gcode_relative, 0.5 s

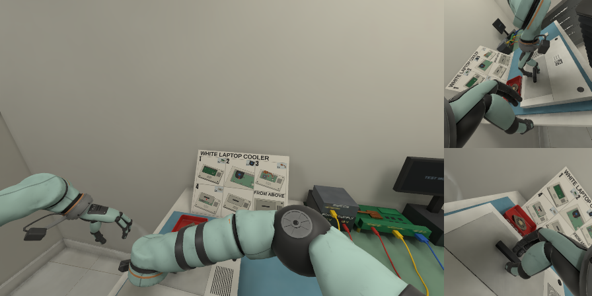R 469 173 50, 1 0 -100, 99 -13 1, 22, tips 14 23 104, 18 58 105, 4 58 105. L 465 350 149, 0 0 -100, -46 89 0, 38, tips 13 -14 105, 18 -64 105, 4 -64 105. Base. Camera 165 11 542, 93 8 -35, 8 -100 -1

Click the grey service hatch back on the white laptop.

T1 G91 G1 X1.0 Y0.1 Z16.9 A0.0 B0.0 C0.0 S57.0
T1 M100 (thumb) -0.7 -12.0 -0.3
T1 M100 (index) 1.1 5.5 0.0
T1 M100 (middle) 0.0 9.7 -0.2
T2 G91 G1 X0.4 Y0.0 Z-0.2 A0.0 B0.0 C0.0 S38.1
